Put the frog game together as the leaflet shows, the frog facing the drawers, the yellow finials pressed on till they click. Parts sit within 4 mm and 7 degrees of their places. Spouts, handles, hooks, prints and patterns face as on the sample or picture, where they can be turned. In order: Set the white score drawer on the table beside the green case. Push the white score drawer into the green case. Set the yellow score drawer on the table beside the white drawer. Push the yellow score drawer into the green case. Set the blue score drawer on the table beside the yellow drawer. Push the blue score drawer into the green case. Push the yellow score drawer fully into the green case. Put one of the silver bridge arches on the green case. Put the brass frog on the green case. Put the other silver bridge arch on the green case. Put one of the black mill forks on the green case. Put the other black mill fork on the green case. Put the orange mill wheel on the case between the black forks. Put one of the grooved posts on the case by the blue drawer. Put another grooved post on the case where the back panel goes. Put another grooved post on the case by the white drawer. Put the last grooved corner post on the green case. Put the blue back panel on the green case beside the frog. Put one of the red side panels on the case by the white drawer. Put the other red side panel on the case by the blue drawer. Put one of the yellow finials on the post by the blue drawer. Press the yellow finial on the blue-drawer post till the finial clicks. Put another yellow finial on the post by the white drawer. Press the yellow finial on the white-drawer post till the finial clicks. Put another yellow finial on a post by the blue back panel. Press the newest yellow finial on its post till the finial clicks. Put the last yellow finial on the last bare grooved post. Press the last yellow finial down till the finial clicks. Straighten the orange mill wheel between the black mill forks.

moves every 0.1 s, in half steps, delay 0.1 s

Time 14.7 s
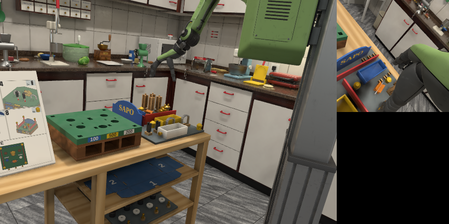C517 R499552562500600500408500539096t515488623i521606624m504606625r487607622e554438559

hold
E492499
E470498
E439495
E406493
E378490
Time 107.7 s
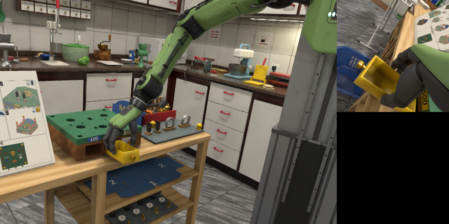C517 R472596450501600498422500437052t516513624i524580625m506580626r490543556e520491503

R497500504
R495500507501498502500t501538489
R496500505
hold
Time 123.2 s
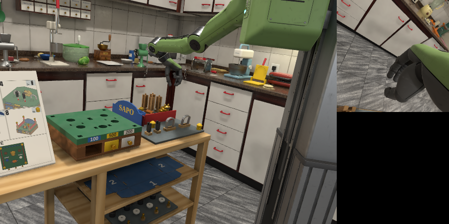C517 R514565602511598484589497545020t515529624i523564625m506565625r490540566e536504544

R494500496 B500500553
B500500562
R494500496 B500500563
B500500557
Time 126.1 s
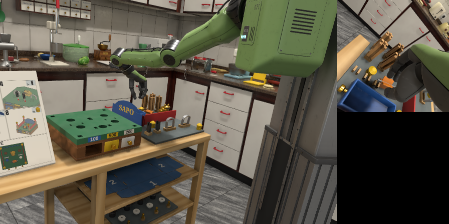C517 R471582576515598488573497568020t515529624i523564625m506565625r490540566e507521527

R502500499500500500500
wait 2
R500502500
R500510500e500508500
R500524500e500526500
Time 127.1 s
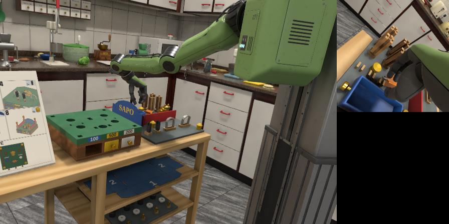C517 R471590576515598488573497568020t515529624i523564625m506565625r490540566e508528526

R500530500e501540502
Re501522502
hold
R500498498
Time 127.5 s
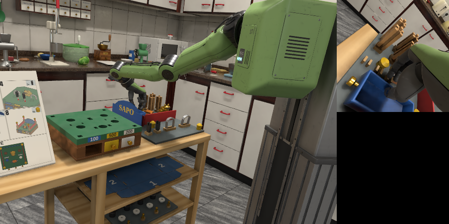C517 R471597576515598488573497568020t515529624i523564625m506565625r490540566e508536527

hold
hold
R507502506500500498500
R513502514
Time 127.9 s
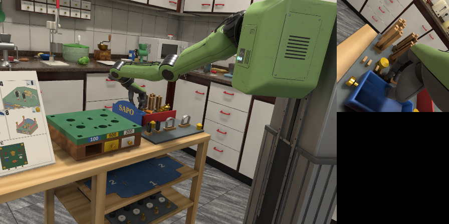C517 R471597576515598488573497568020t515529624i523564625m506565625r490540566e508536527

R517500515500502498500
R514500512500502498500
R509500506
hold
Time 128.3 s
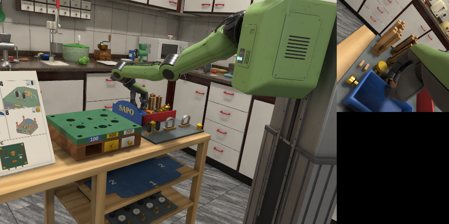C517 R474597579517598488574495567020t515529624i523564625m506565625r490540566e508535528

R502498500
hold
hold
hold
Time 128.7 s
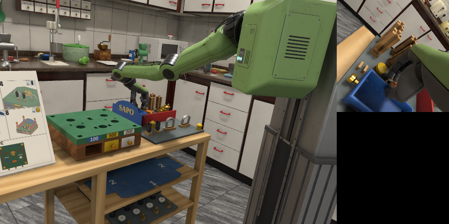C517 R474597579517598488574495567020t515529624i523564625m506565625r490540566e508535528

R499492498t500492500i500509500m500509500
R497484497500500500500t500483500i500518500m500517500
R495478497t500478500i500523500m500522500
R493476496500502500500i500516500
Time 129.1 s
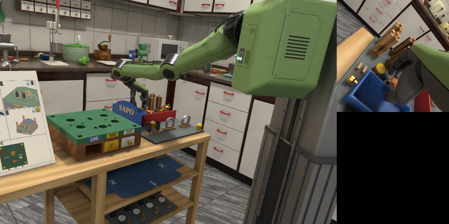C517 R474595579517598488574495567044t515518625i523577625m506577625r490540566e509535528

R487480493501504502500
R484486490505506505500
R483490487505508505500
R482492489504508507500
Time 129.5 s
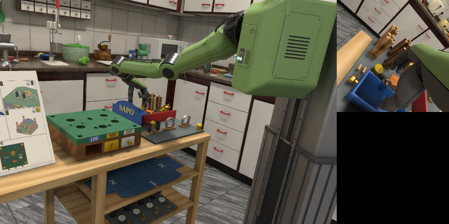C517 R471591578514598490576495564067t515506624i524588625m506588625r490540566e508534528

R484492492504508507500
R487494493505506505500
R489494493503504505500
R491496494503504503500
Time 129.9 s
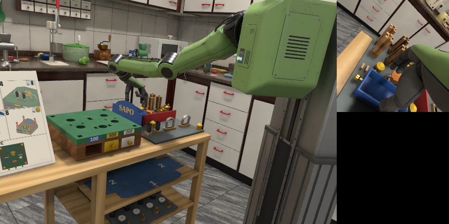C517 R468590576509599493580497560068t515506624i524588625m506588625r490540566e507534527

hold
hold
hold
R500520502500502502500
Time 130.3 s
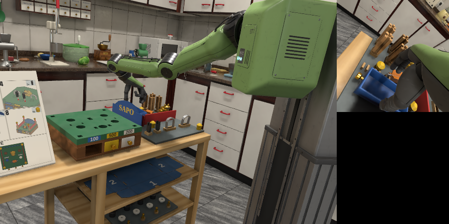C517 R467589575508599494581497559068t515506624i524588625m506588625r490540566e507534527

R500542502499502504500
R498544500499500504500
R498534500
R500518500501500502500e499504498
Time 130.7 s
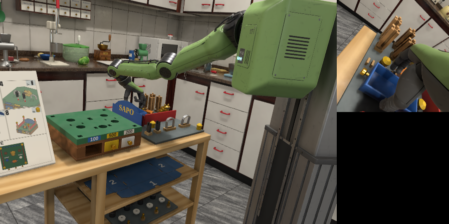C517 R466597575506600493581500559068t515506624i524588625m506588625r490540566e505534525

hold
hold
hold
hold
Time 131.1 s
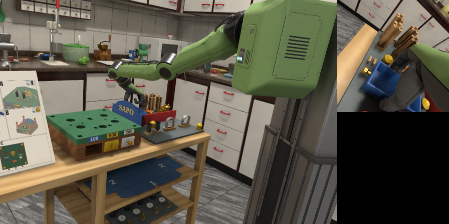C517 R467598575505600493581500559068t515506624i524588625m506588625r490540566e505534525

R500502502
R500504500
hold
hold
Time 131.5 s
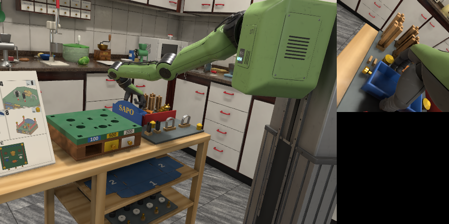C517 R466599576505600493581500559068t515506624i524588625m506588625r490540566e505534525

R500500500
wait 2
Rt500508500i500493500m500493500
R500500500t500513500i500488500m500488500
Rt500513500i500488500m500488500
Rt500503500i500500499m499500500
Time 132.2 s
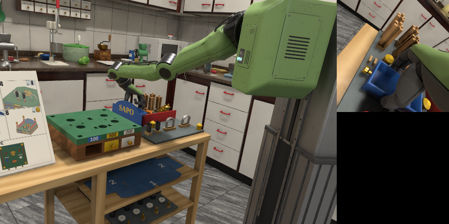C517 R467599576505600493581500559054t515512625i524581626m506581625r490540566e505535525

Rt501518498i499495500m500495499r500500498
Rt503532493i499488499m500489497r500500497
Rt503537491i499483498m500483496r500500497
Rt503535491i499482497r500500497
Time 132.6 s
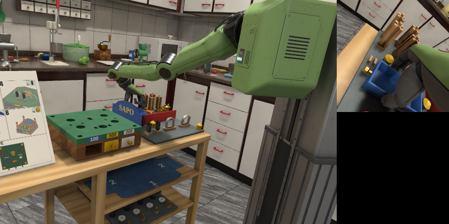C517 R466599576505600493581500559052t515515624i524582626m506582625r490541564e505535525

Rt503537489i498478496m499479494r500500497
Ri498479496r500500497
Rr500500497
R500496500
R500486500m500481495r500501497e500490502
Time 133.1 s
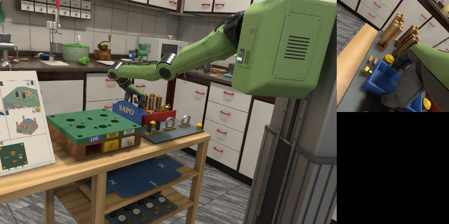C517 R467599576505600493581500559052t515514624i523581625m506581625r490541560e505535525

R500470500e500474502
R500456500e500460502
R500446498r500501499e500454502
R502446499e500454502
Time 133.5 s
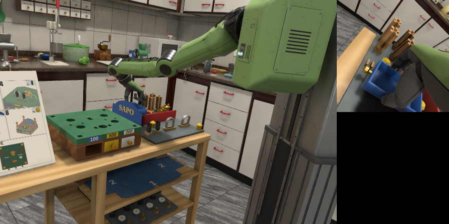C517 R466593576505600493581500559052t515514624i523581625m506581625r490542557e505530525

R502450499e500454502
R500454500e500454500
R500456500e498454500
R500462498e498456500
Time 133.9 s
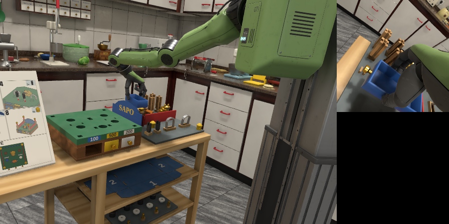C517 R466582576505600493581500559052t515514624i523581625m506581625r490542556e505520525

R500476498e499466498
hold
R500498500
hold
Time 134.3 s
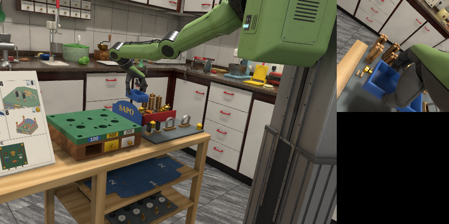C517 R467577576505600493581500559052t515514624i523581625m506581625r490542556e505513525

hold
hold
R505482514504496499500
R511468532509492498500
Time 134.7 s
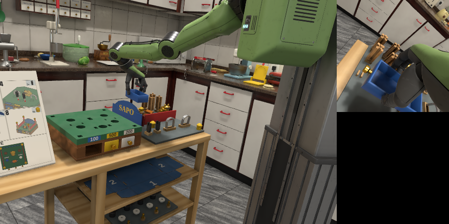C517 R466577576505600493581500559052t515514624i523581625m506581625r490542556e505513525

R516468551516486500500
R519476563522478502500
R519476565524474502500
R514472559525474500500t502538489r500501499
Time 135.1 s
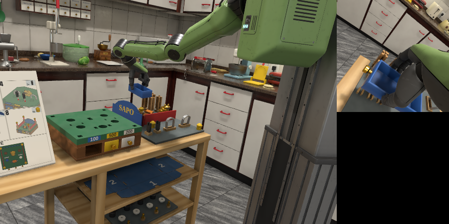C517 R469571586505600505574493567052t515514624i523581625m506581625r490542556e513515531

R510470550523472500500
R506468543521470499500
R502468533519470497500
R500468525519470497500
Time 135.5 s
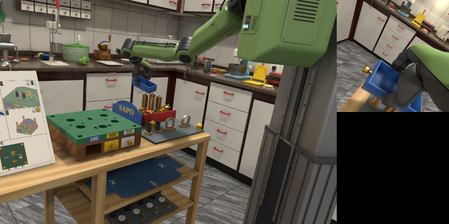C517 R472564598502597523559480579052t515514624i523581625m506581625r490543556e524516537

R496470516518468494500
R492470508516468494500
R489472501516468494500
R489474495514468493500
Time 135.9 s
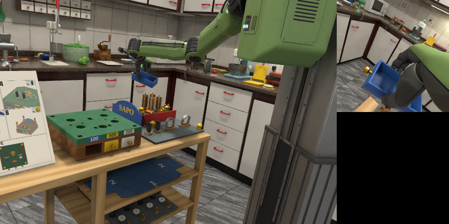C517 R471558603499593536538467586052t515514624i523581625m506581625r490543555e533515543

R486478488513468491500
R486482482511468490500
R484486475511466490500
R485488469509466490500
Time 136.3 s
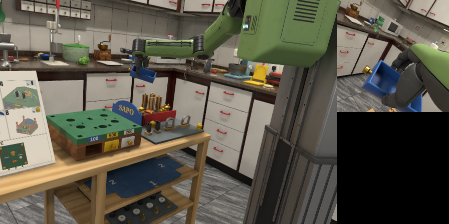C517 R468553601495590544514457589052t515514624i523581625m506581625r490543555e540511547

R487492464507468489500
R486496459507466487500
R489500456505466487500
R490504452505466487500
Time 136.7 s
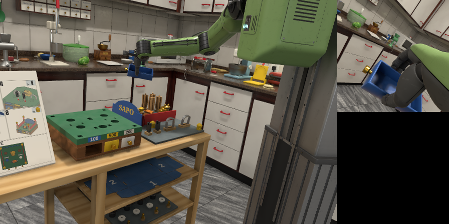C517 R465551594491587548487451586052t515514624i523581625m506581625r490543555e546506551

R493506447503466486500
R496510443502468486500
R499514438502468486500
R502516436500466484500
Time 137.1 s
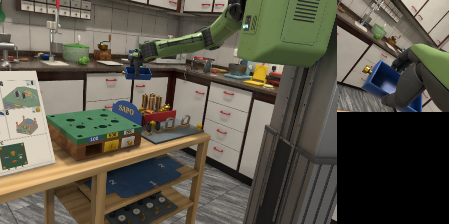C517 R463552583487587548461451578052t515514624i523581625m506581625r490543555e549501554

R507520434500466484500
R510522430498468483500
R514524429496468483500
R518526428496468483500
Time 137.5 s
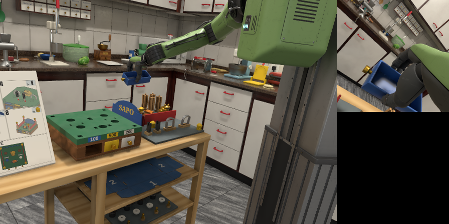C517 R464556568486588545438456565052t515514624i523581625m506581625r490543555e550495556

R525528426496468483500
R530528423494470482500
R536528423492470482500
R540528424492470482500
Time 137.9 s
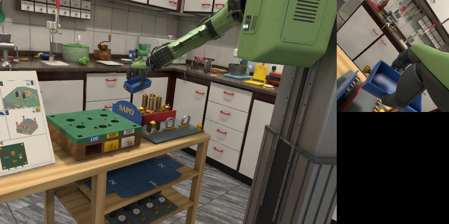C517 R469562552487591540419467549052t515514624i523581625m506581625r490543555e550490557

R546526423492470482500
R551526422491470479500
R555524421489470479500
R561522423489472479500
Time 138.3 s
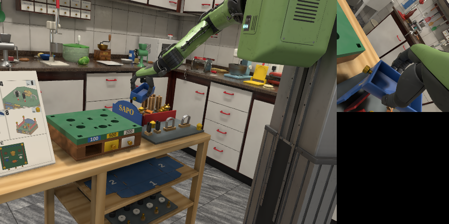C517 R479567535492594532406482530052t515514624i523581625m506581625r490543555e548483558

R565520424489472479500
R566516428488474481500
R564512434488476481500
R558508441488478482500
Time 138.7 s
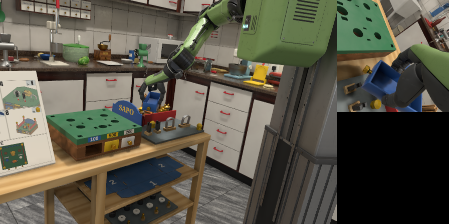C517 R493571519501597524401498511052t515514624i523581625m506581625r490543555e546481558

R550506451489482485500
R543502461493486488500
R526500478496492493500
hold
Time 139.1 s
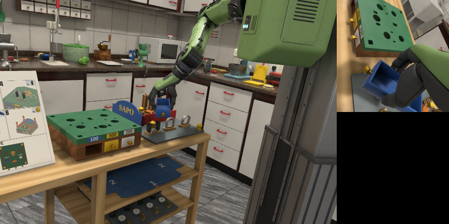C517 R504573508509598518401510496052t515514624i523581625m506581625r490543555e544479558

hold
Rt504538489i499480497
R500500500
B501500506
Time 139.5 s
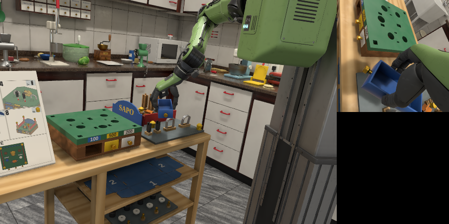C517 R505573507510598517401511495052t515514624i524581625m506581625r490543555e543479558

B502500518
B503500531
B504500543
R497500497 B505500553
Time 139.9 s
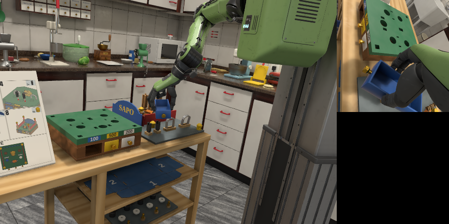C517 R502573503509598517401511491052t515514624i524581625m507581625r490543555e537479555

B506500562
B507500569
B507501574
R499498497500498500500 B507501577
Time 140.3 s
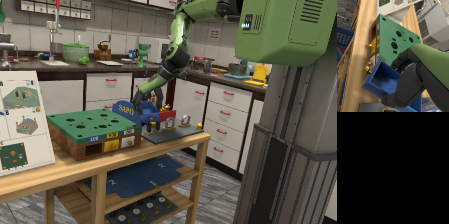C517 R488573486506598519404511473052t515514624i524581625m507581625r490543555e513478544

B508501577
R501498498500500500500 B508501575
R500500500 B507501572
B506501566
